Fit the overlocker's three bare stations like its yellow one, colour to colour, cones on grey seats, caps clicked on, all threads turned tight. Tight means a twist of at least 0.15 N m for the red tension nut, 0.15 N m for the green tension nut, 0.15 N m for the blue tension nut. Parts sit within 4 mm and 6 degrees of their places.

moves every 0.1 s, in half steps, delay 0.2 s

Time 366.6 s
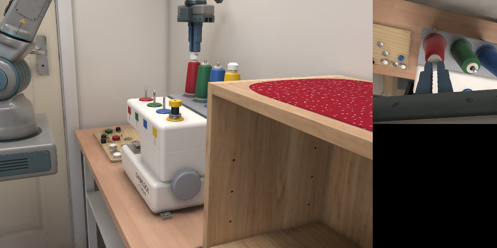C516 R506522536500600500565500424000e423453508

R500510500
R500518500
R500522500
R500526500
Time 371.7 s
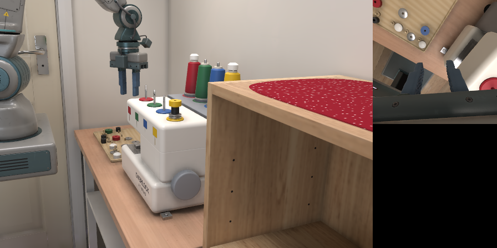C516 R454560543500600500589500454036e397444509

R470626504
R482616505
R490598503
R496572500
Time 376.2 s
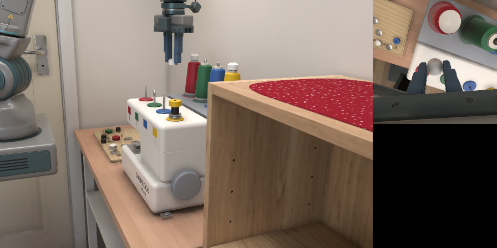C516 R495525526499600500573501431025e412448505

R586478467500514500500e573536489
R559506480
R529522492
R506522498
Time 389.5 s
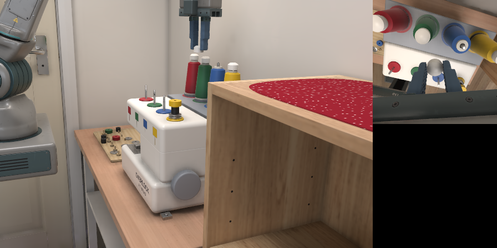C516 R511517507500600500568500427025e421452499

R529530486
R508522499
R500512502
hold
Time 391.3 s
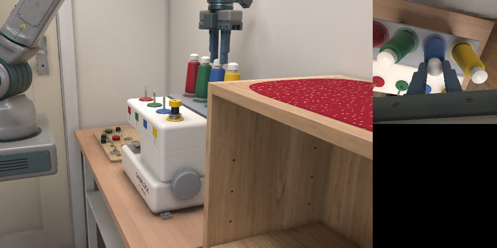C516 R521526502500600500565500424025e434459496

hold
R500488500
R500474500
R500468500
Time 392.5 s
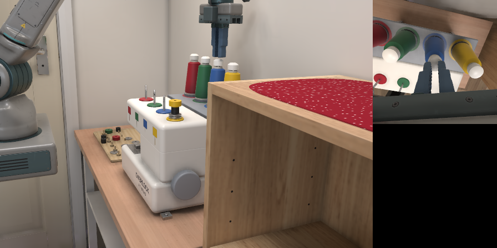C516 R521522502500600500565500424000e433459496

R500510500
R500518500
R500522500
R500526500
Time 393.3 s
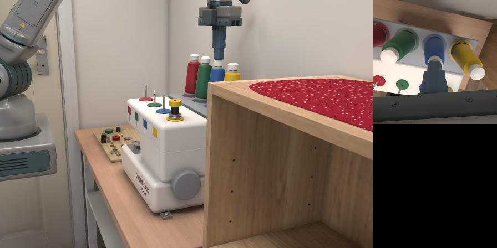C516 R521524502502600500565499424000e433459496

R500518500
R500510500
R500500500
R500494500500500502536
hold
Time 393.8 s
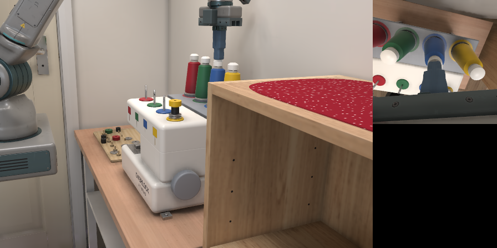C516 R521524502501600500565500424000e433459496

hold
hold
R500508500
R500520500
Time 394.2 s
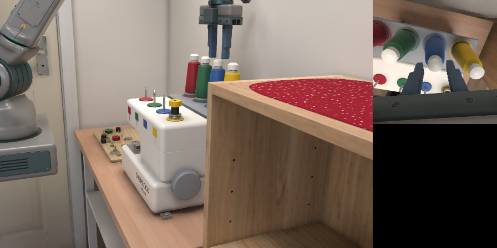C516 R521523502500600500565500424036e433459496

R500524500
hold
R500504500
hold
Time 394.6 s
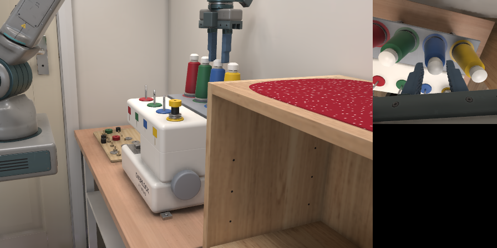C516 R521526502500600500565500424036e434459496

R500500500500500500464
R500500500
hold
hold
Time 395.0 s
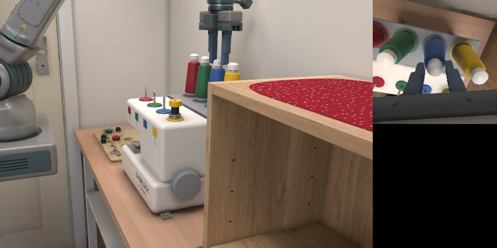C516 R521527502500600500565500424025e434459496

hold
R500498500
hold
R500496500
hold
hold
R500496500500500500511
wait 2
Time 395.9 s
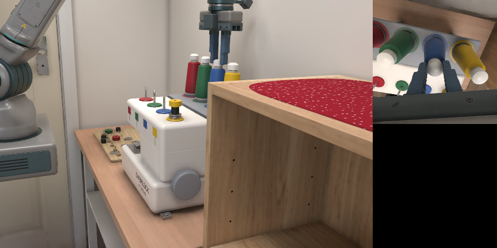C516 R521526502500600500565500424036e434459496

hold
R500494500
R500478500
R487460513500500498505
R464448536500502498500
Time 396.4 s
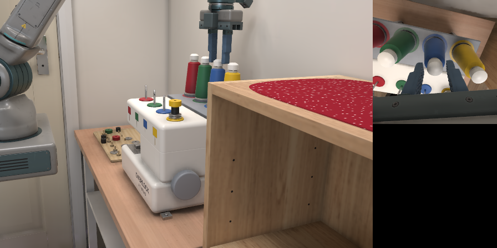C516 R521525502499600500565500424036e434459496

R434460562500504500500
R415486581500506500500
R408518588500508500500
R408542590500510500500
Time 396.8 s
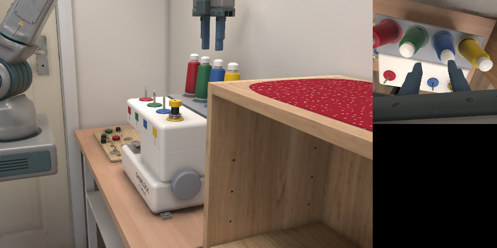C516 R515517508500600500564500423041e427455499

R412560587500510502500
R417572581502510502500
R419580577502510500500
R421586575500510500500
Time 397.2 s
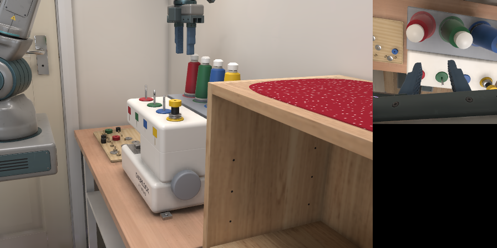C516 R496524526500600499559499419041e413448504

R425592573500510500500
R427592572500510500500
R427592572502510500500
R425592571502510500500
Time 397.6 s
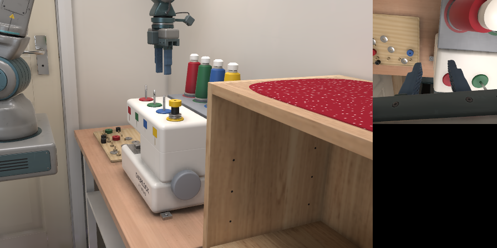C516 R481541541500600499553499415041e407446508

R427594572502510502500
R427594572500508502500
R429594572500508500500
R430598568500510500500
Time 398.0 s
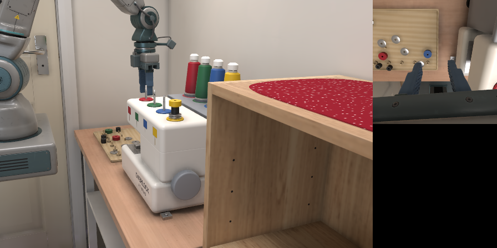C516 R466560554500600500547500412041e410447513

R436602560502510500500
R447610551
R460606538502504500500e551548573
R474594524500502500500e546548565
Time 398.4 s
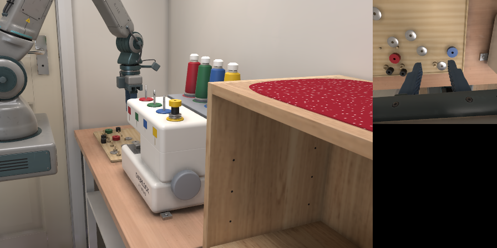C516 R452580568500600500541500409041e418453525

R489572511
R496548504
R500526500
hold
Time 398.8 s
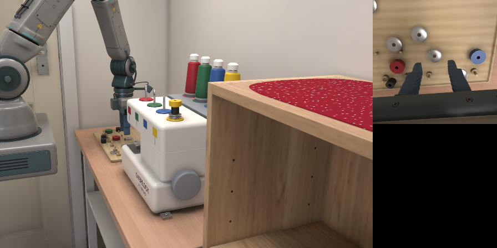C516 R446600573500600500540500408041e427463539

hold
hold
hold
R500508500
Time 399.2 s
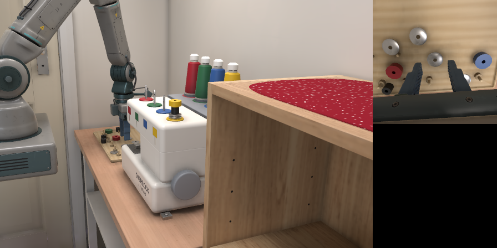C516 R446602573500600500540500408041e428464540

R502516500
R502528500
R500534500
R500532500
R500522498
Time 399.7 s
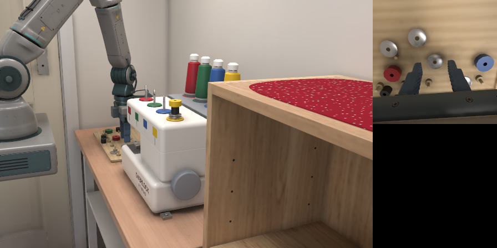C516 R446606573500600500540500408041e430467543

R500510500
hold
hold
hold
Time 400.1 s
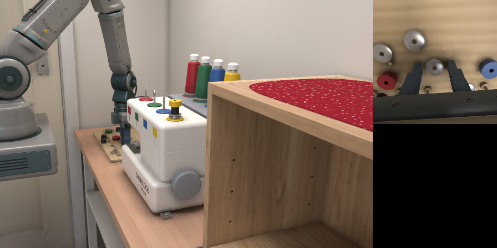C516 R446610573500600500540500408041e431469545

R500500500500500500460
hold
hold
hold
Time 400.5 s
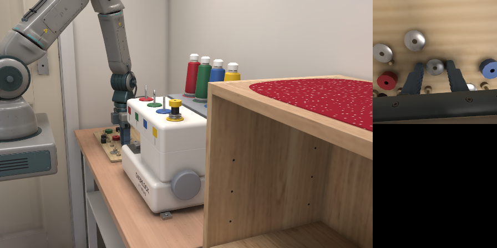C516 R446610573500600500540500408027e431469545

R500496500
R500484500
R502468498
R504442492
R507418484
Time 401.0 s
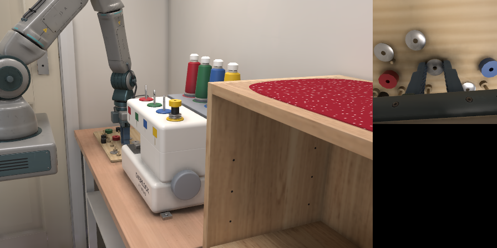C516 R446608573500600500540500408027e430468545

R516402465
R523398445
R532398432
R537400424
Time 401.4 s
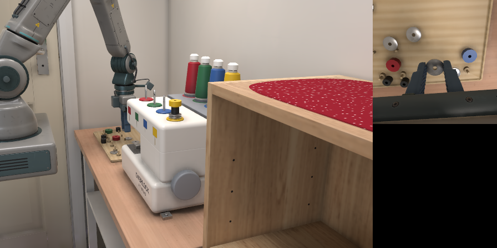C516 R449589567500600500540500408027e422456529

R537402422
R537402420
R537402420
R539402420
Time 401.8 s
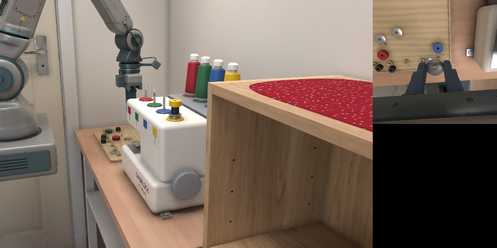C516 R455572554500600500540500408027e413449516

R539402420
R539404420
R537408420
R535418424
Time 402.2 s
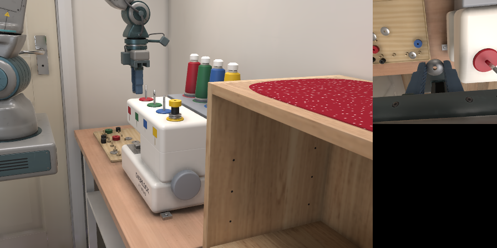C516 R463552538500600500540500408027e399444508

R530448434
R525482447
R516510469
R507518486
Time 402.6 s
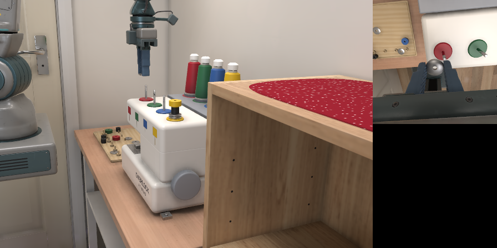C516 R470538524500600500540500408027e392442505

R500514498
hold
R500502502
hold
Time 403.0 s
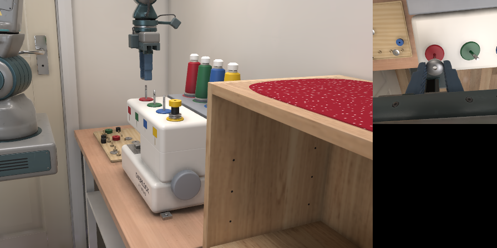C516 R471541521500600500540500408027e394443505

hold
R500506500
R500512500
R500514500
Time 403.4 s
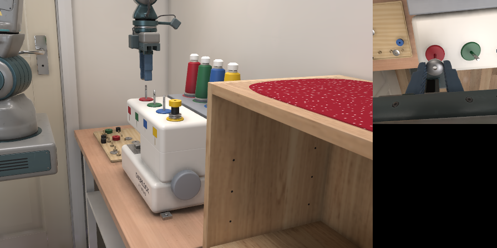C516 R471541522500600500540500408027e395443505

R500514500
R500516498
R500522498
R500534500
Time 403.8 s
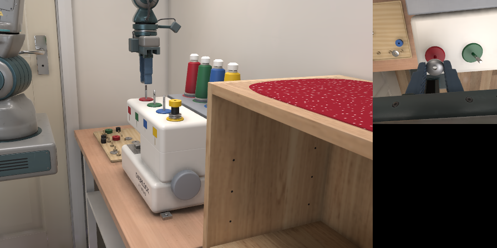C516 R471544521500600500540500408027e396443505

R500546502
R500548500
R500538500
R500520500
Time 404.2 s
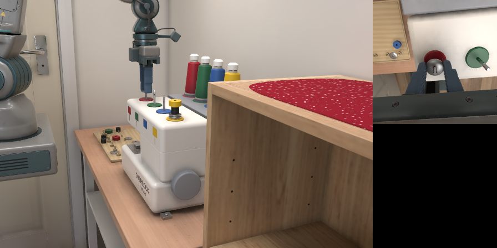C516 R471551522500600500540500408027e399444505

R500508500
hold
hold
R500502500500500500514
hold
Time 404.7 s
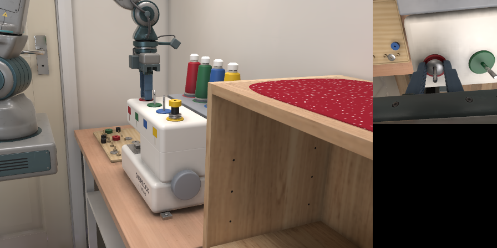C516 R471555521500600500540500408027e402444504

hold
R500500500
R500492500
R500476500
R500450502
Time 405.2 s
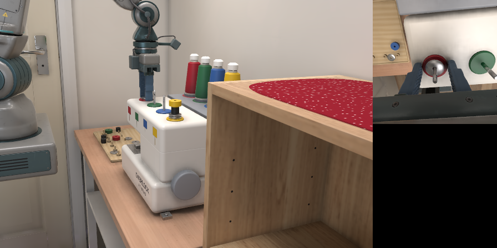C516 R471555521500600500540500408041e402444505

R498424504
R492432528
R481470571
R473522605
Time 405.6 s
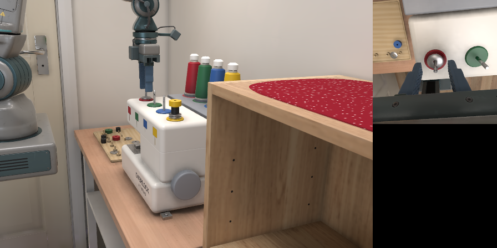C516 R471544522500600500540500408041e395443505

R471560612
R471582606
R471592602
R474596601
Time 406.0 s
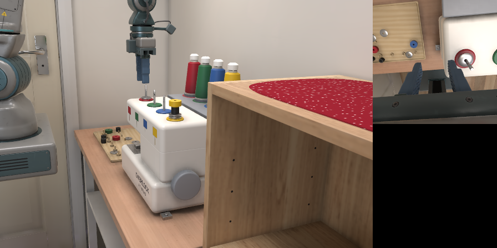C516 R466549541500600500540500408041e401444509

R474598597e579532543
R474598595
R474598593
R474600591
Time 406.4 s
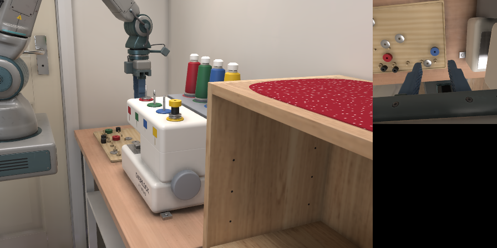C516 R461566558500600499540500408041e412448515

R477602585
R482598569
R487588549
R492568528
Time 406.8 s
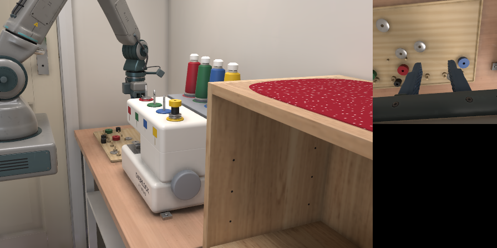C516 R455589578499600499540500408041e428462535

R497546510
R500524502
R502510500
R500502500
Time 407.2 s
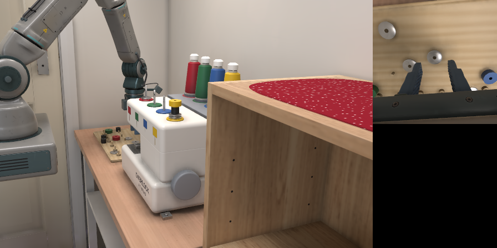C516 R454601583499600500540500408041e432468542

hold
hold
R500506500
R500516500
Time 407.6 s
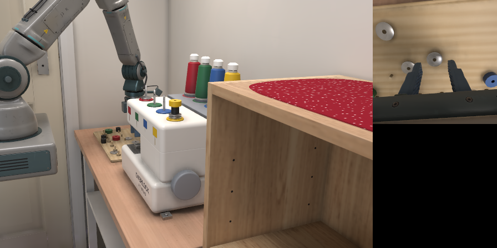C516 R454602583500600500540500408041e432468543

R500528500
R502536500
R502532500
R500522500
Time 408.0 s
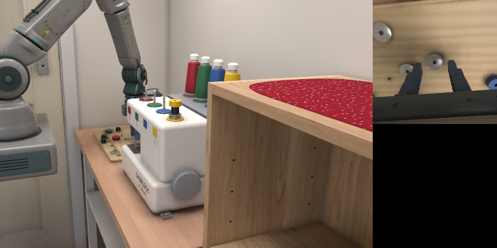C516 R454606583500600500540500408041e433470544

hold
hold
R500500500
hold
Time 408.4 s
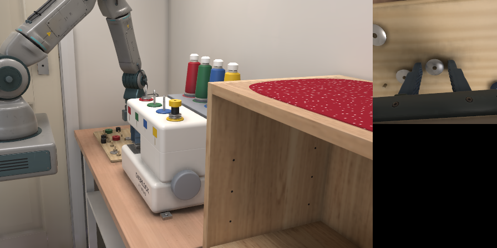C516 R454610583500600500540500408041e435473547

hold
R500500500500500500460
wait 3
R500492500
R500478500
R502452494
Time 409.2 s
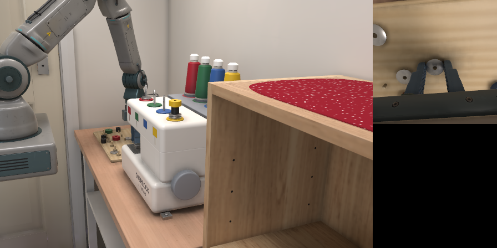C516 R454610583500600500540500408029e435473547

R503426486
R508406468
R516398445
R521398425
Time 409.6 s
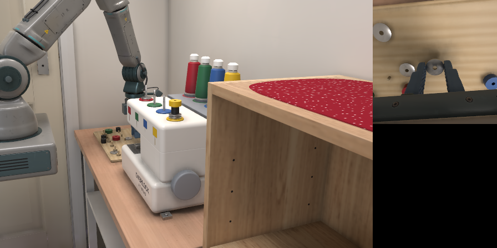C516 R454599582500600500540500408029e430464538

R524402413
R524404407
R526406405
R526406405
